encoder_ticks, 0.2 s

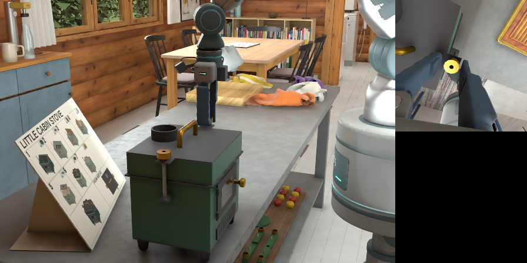R joints -7 26 113 0 41 -160, 519 63 257, 0 0 -100, -21 -98 0, 41. Torso joints 241. Base. Camera 479 1291 590, 5 -96 -29, -100 -5 0
1964,2339,3332,2049,2518,223,41,241,0,0,2048

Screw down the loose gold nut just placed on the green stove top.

1960,2340,3331,2048,2513,196,1,241,0,0,2048
